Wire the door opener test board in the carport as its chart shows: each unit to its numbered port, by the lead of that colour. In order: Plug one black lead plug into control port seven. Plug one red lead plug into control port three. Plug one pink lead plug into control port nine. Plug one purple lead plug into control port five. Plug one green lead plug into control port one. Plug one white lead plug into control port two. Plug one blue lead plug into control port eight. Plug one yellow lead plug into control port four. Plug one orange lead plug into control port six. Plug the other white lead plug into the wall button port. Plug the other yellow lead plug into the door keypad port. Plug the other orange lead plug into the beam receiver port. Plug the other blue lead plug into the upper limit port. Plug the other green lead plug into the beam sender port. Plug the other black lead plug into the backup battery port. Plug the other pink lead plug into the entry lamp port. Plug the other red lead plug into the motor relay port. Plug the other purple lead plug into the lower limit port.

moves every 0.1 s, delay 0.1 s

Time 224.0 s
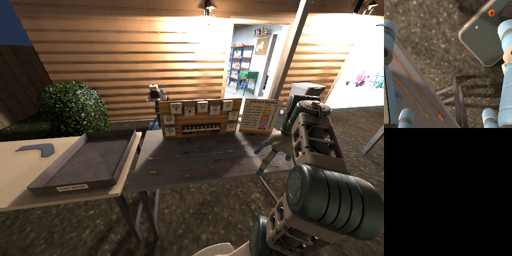C530 R591597350500600500410500456160t500407658i593500658m500593658r407500658e562551286 E474530

hold
R500497500
R500490500e500491500
R500482500e500482500
R500477500e500478500
R500476500e500479501
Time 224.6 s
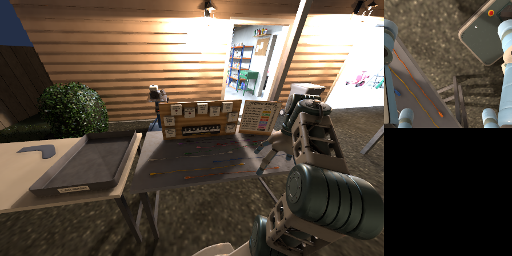C530 R591597350500600501410500456160t500407658i593500658m500593658r407500658e562552286 E474530

R500479500e500479500
R500485500e500479498
hold
hold
hold
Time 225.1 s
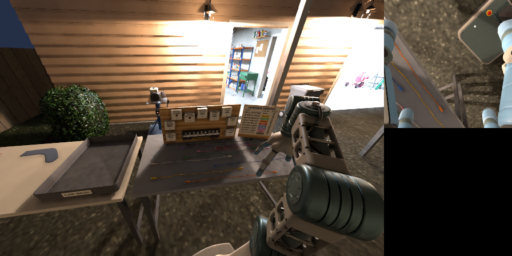C530 R591598350500600500410500456160t500407658i593500658m500593658r407500658e562551286 E474530

hold
hold
hold
B501500503
B504500509
B506500516
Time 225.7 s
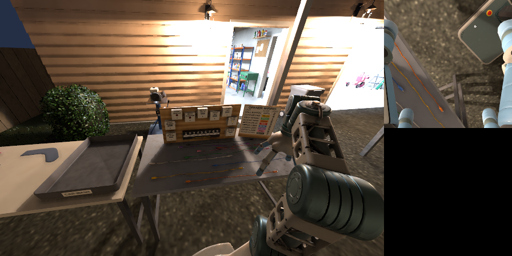C530 R591598350500600500410500456160t500407658i593500658m500593658r407500658e563551286 E474530

B508500522
R499500500 B510500528
B513500533
B515501538
B517501543
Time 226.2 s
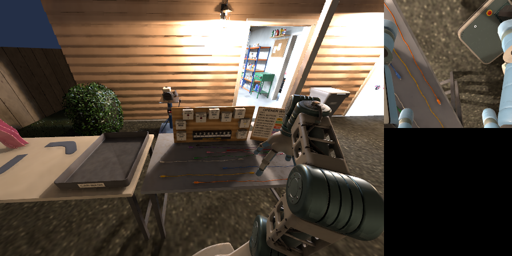C530 R591598350500600500410500456160t500407658i593500658m500593658r407500658e563551285 E474530

B518501548
B520501552
R499499501 B522501557
B524501561
B526502565
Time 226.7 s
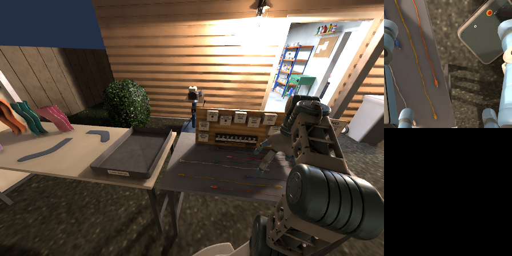C530 R590597350500600500410500456160t500407658i593500658m500593658r407500658e564551284 E474530

B527502569
B528502571
B529502573
B530502576
B531502579
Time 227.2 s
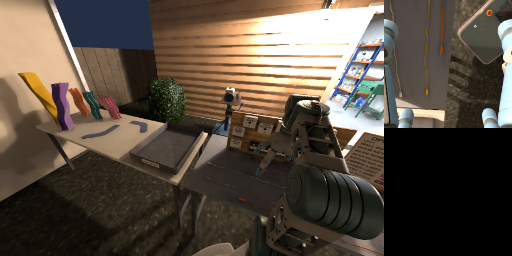C530 R590597350500600500410500456160t500407658i593500658m500593658r407500658e564551284 E474530

B531503581
B532503582
B532503581
B532503581
B532503582
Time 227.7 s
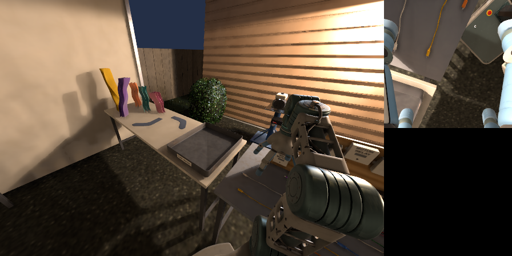C530 R590597350500600500410500456160t500407658i593500658m500593658r407500658e564551284 E474530

B532503580
B532503580
B531503579
B530503577
B530502574
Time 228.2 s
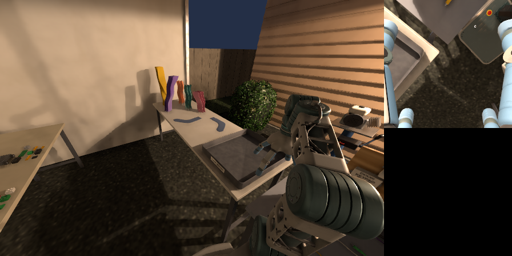C530 R590597350500600500410500456160t500407658i593500658m500593658r407500658e564551284 E474530

B529502571
B527502570
B526502568
B525502563
B523502559
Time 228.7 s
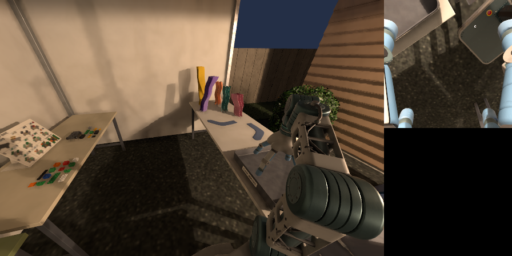C530 R590597350500600500410500456160t500407658i593500658m500593658r407500658e564551284 E474530

B521502554
R500500499 B519502550
B518502545
B516502540
B513501534
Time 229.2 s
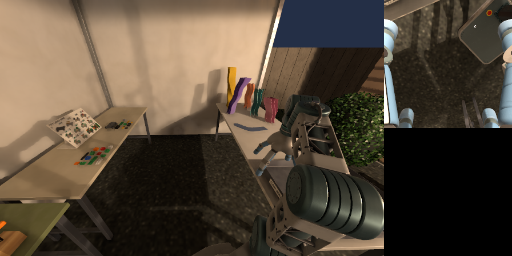C530 R590597350500600500410500456160t500407658i593500658m500593658r407500658e563551285 E474530

R501500499 B511501530
B509501526
R500500500 B507501520
B505501514
B503501508
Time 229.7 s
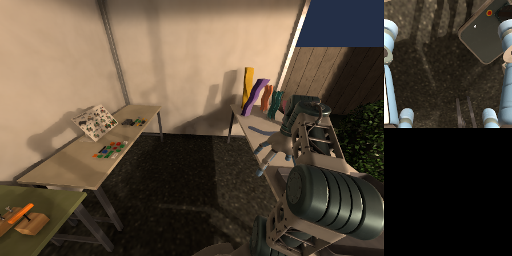C530 R591598350500600500410500456160t500407658i593500658m500593658r407500658e563551286 E474530

B499501503
B494501499
B487501496
B480501494
B474501493
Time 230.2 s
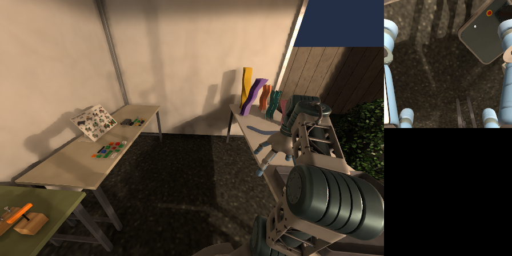C530 R591598350500600500410500456160t500407658i593500658m500593658r407500658e562551287 E474530

B468501492
B461501488
B456501485
B451501482
B446501479
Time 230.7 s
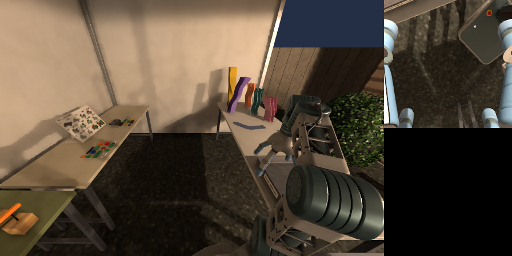C530 R591598350500600500410500456160t500407658i593500658m500593658r407500658e561551289 E474530

R501500499 B441501477
B438500474
B435500471
B433501467
B431501465
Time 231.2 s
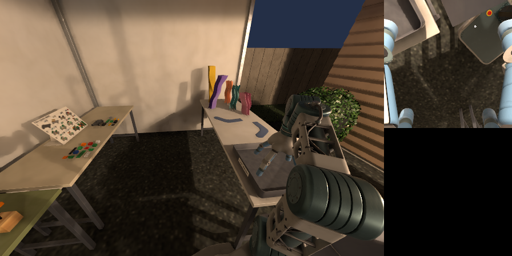C530 R591598350500600500410500456160t500407658i593500658m500593658r407500658e561551290 E474530

R500499499 B430501465
B430501464
B431501463
R500500500 B431501463
B433502463
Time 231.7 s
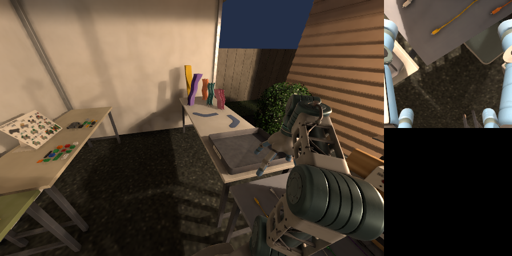C530 R591597350500600500410500456160t500407658i593500658m500593658r407500658e560551290 E474530

B436502464
B439501467
B442501470
B446501470
B451501473
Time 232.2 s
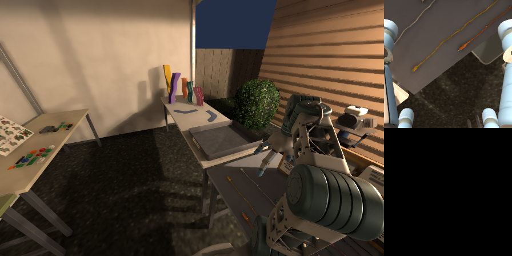C530 R591597350500600500410500456160t500407658i593500658m500593658r407500658e561551289 E474530

B457501477
B463501480
R499500501 B468500484
B474500488
B482500489
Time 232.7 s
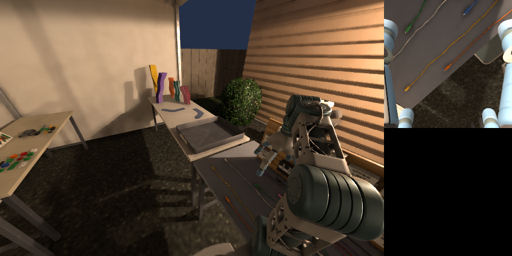C530 R591597350500600501410500456160t500407658i593500658m500593658r407500658e562551288 E474530

B489500492
B495500497
hold
hold
hold
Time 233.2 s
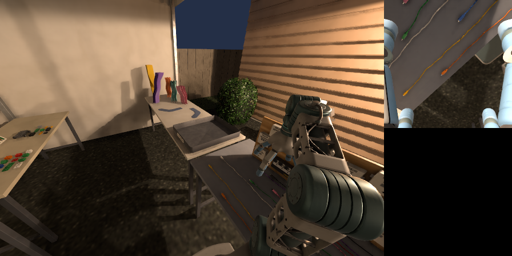C530 R591597350500600500410500456160t500407658i593500658m500593658r407500658e563551286 E474530

R500500500
hold
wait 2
E499500
E486504
E461511
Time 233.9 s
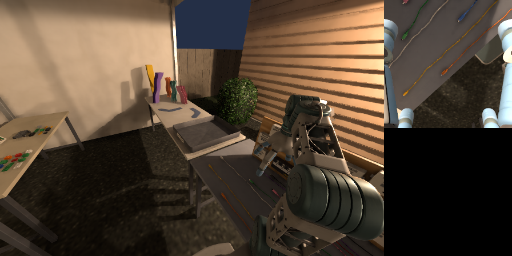C530 R591597350500600500410500456160t500407658i593500658m500593658r407500658e562551286 E474530

E428520
E397528
E373535
E360539
E360539
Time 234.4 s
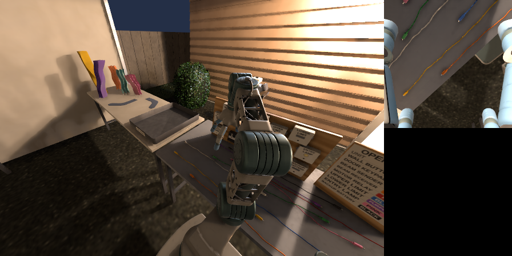C537 R536595376500600500435500424160t500407658i593500658m500593658r407500658e535549306 E451537

E372535
E395529
E428520
hold
hold
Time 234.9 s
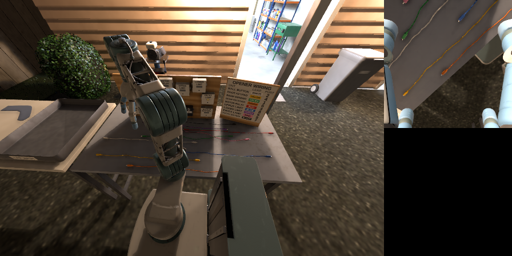C547 R441592369500600500494500400160t500407658i593500658m500593658r407500658e483546313 E413547

hold
hold
hold
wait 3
R499500501500501500500
R497501503500504500500
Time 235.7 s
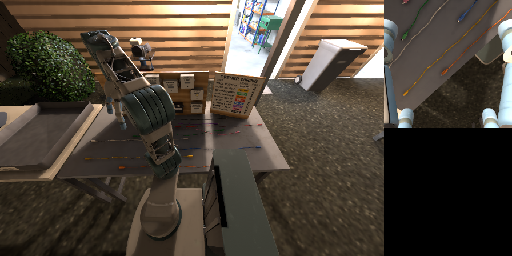C548 R433592365500600500500500400160t500407658i593500658m500593658r407500658e478545312 E410548

R495503504501507501500
R493504506501510501500
R492504508501513501500e488500500
R490505510501516501500e485500499
R487507511502519501500e485500500
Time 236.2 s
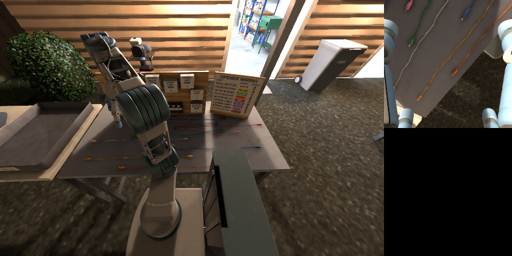C548 R430593369498600502481501402160t500407658i593500658m500593658r407500658e475545312 E410548

R487508512502522502500e484500501
R486508513502525503500e482500500
R484509513502527503500e480500499
R484510514502529503500e478500499
R485512514502531504500e476500497
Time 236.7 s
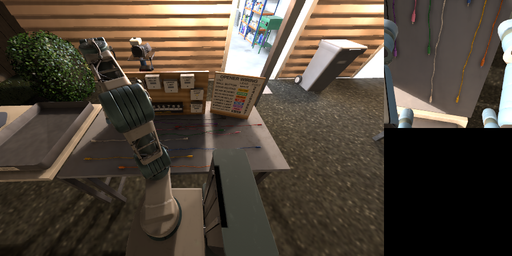C548 R422598376496600506440502420160t500407658i593500658m500593658r407500658e466545313 E410548

R484512513502534504500e475499495
R484512512502536505500e475499495
R485512512502537506500e475500494
R487513511502538506500e475501492
R488513509502540507500e476500491
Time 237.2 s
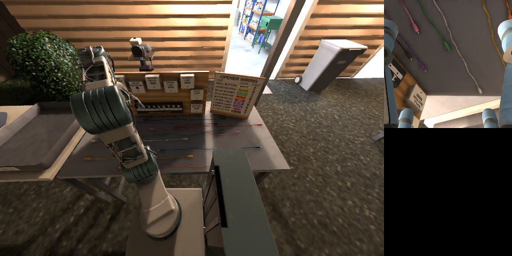C548 R413605383493599512403496475160t500407658i593500658m500593658r407500658e452545311 E410548

R489513507502541507500e477500489
R492514505501541508500e478500488
R494514503501542509500e479501487
R497514502501542509500e481501485
R499513500501542510500e483500484
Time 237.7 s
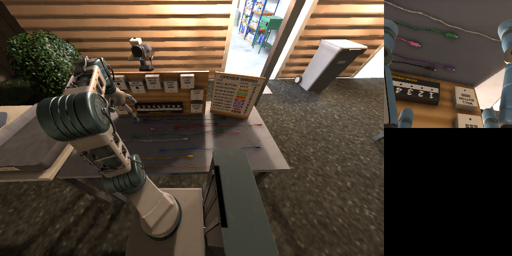C548 R409612386490597520415481550160t500407658i593500658m500593658r407500658e440545306 E410548

R501513500502542511500e485500482
R504511501504544513500e488500479
R505508504507545515500e491500476
R507504507511544518500e493500474
R509500508512542520500e495500473
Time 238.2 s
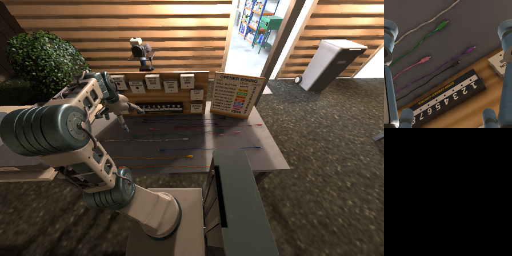C548 R410618388489592537485462591160t500407658i593500658m500593658r407500658e433545296 E410548

R512496507513540522500e497500473
R514494506513538522500e499499474
R515493503512535522500e500499475
R517492501512531523500e500500476
R518491499511528523500
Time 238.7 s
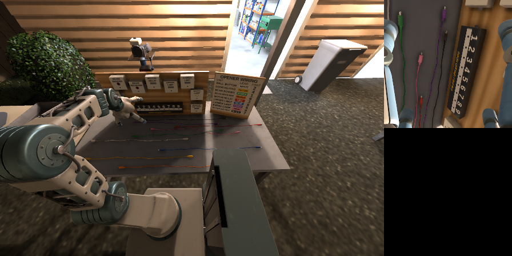C548 R417615392489576564563455563160t500407658i593500658m500593658r407500658e431545283 E410548

R518490498511525521500
R518490498510522520500
R517491496509519519500
R515491495508516517500
R514492496507514515500e504500488
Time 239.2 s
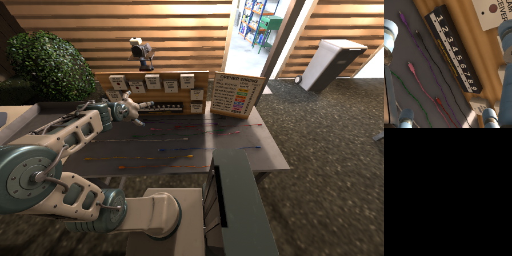C548 R427610391494559581595480522160t500407658i593500658m500593658r407500658e432545272 E410548

R513494496506512513500
R511495495506509510500
R508496498504506507500
R504497499502504505500
R503498498
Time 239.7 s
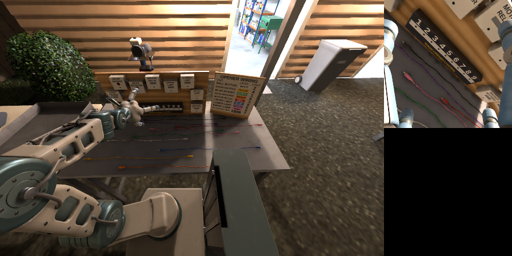C548 R432606389497550587600499504160t500407658i593500658m500593658r407500658e433545266 E410548

R501500499501501501500
hold
R500500500
hold
Rt500504499i502500498m500502498r498500498
Rt500518505i496500501m500488504r512500504
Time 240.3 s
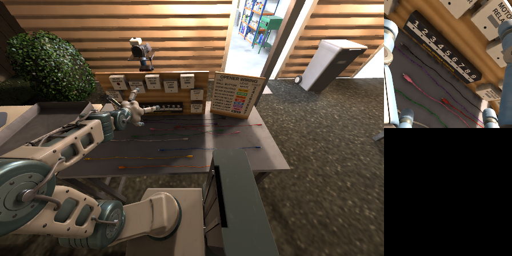C548 R433606389498548588600500503160t500407658i593500658m500593658r407500658e433545266 E410548

Rt500520504i495500501m500487504r518500505
Rt500520503i493500502m500486504r518500505
Rt500513500i494500501m500491502r518500504
Rt500512499i494500501m500493501r518500503
Rt500511498i494500501m500494501r518500502
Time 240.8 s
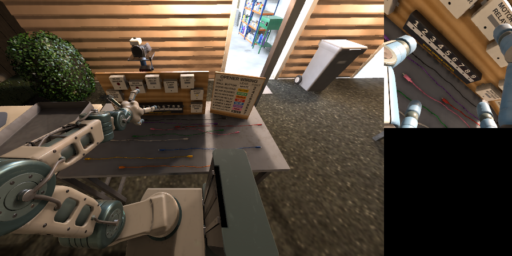C548 R433606389498548588600500503126t500434661i586500659m500578662r429500663e433545266 E410548

Rt500511497i494500501m500494500r518500501
Rt500509497i494500500m500495500r518500500
Ri495500500m500495500r518500499
Ri495500500m500495499r518500498
Ri494500500m500495499r518500497
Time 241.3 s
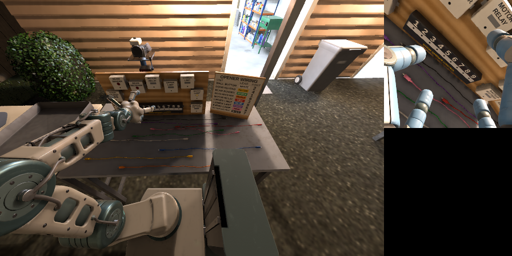C548 R433606389498548588600500503103t500448658i578500659m500570662r456500664e433545266 E410548

Ri494500500m500495499r517500496
Rt500517500i493500500m500494499r506500497
Ri482500501m500482500r517500494
Rt500517500i482500501m500483500r516500494
Ri483500500m500483499r516500493
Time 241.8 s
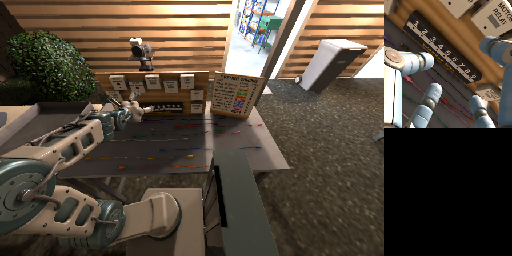C548 R433606389498548588600500503073t500463658i563500660m500556661r478500659e433545266 E410548

Ri483500499m500483498r515500492
Ri486500498m500483497r515500491
Ri489500498m500487498r514500491
Ri493500498m500492498r514500490
Rr513500489
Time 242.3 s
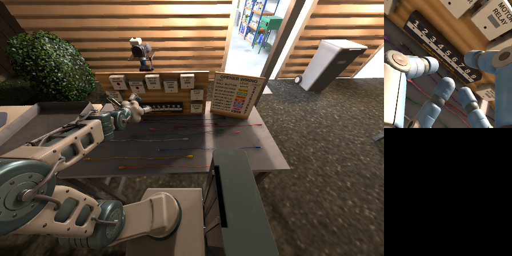C548 R433606389498548587600500503044t500469658i541500658m500533658r501500646e433545266 E410548

Rr512500489
Rr512500488
Rr511500488
Rr508500489
Rt500513500m500493501r501500495
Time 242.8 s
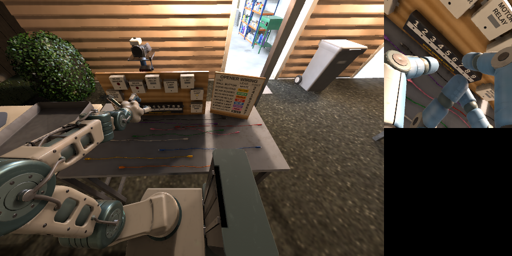C548 R433606389498548587600500503042t500469658i539500658m500530657r520500629e433545266 E410548

Rr503500493
Rt500512500m500493501r503500493
Rm500492500r503500492
Rm500492499r502500493
Rr501500494
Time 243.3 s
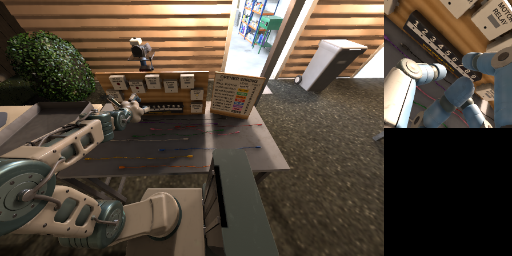C548 R433606389498548587600500503018t500484658i539500658m500521659r524500618e433545266 E410548

Rr501500494
Rr500500494
Rm500499500r500500494
Rr500500494
Rr500500494
